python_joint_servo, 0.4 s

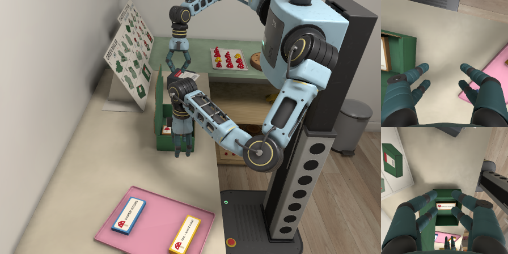R joints 103 70 -117 116 95 -67 -136, 419 -257 963, 1 18 -98, -100 3 0, 25, tips 19 -21 131, 19 21 131, -19 21 131, -19 -21 131. L joints 23 34 -41 113 43 -104 -31, 397 161 876, 0 -1 -100, -17 98 -1, 56, tips 19 36 131, 19 -36 131, -19 -36 131, -19 37 131. Torso joints 760. Base. Camera 403 960 1558, -3 -80 -60, -100 1 5
right.servo_j([1.802, 1.216, -2.048, 2.018, 1.663, -1.170, -2.369])
right.gripper.move(0.025)
right.move_thumb(0.019, -0.021, 0.131)
right.move_index(0.019, 0.021, 0.131)
right.move_middle(-0.019, 0.021, 0.131)
right.move_ring(-0.019, -0.021, 0.131)
left.servo_j([0.403, 0.599, -0.720, 1.980, 0.743, -1.823, -0.546])
left.gripper.move(0.056)
left.move_thumb(0.019, 0.036, 0.131)
left.move_index(0.019, -0.036, 0.131)
left.move_middle(-0.019, -0.036, 0.131)
left.move_ring(-0.019, 0.037, 0.131)
torso.move(0.760)
base.move(0.000, 0.000, 0.000)

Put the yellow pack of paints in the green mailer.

right.servo_j([1.802, 1.214, -2.048, 2.018, 1.662, -1.171, -2.367])
right.move_middle(-0.019, 0.022, 0.131)
left.servo_j([0.177, 0.825, -0.432, 2.037, 0.833, -1.742, -0.387])
left.gripper.move(0.057)
left.move_thumb(0.019, 0.037, 0.131)
